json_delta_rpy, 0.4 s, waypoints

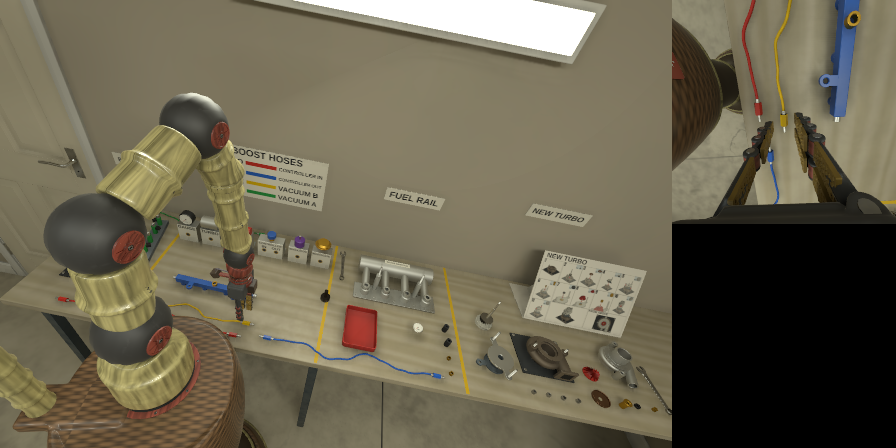R 318 -141 932, 0 0 -100, 97 -24 0, 34. Base. Camera -298 -264 1867, 75 -16 -64, -9 -98 15

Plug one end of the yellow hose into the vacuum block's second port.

{"arm": {"position": {"x": -0.4, "y": 1.2, "z": -51.4}, "rotation": {"roll": -0.3, "pitch": 0.0, "yaw": 0.5}, "grip": 0.17}, "base": {"forward": 0.1, "left": 0.0, "turn_left": 0.0}}
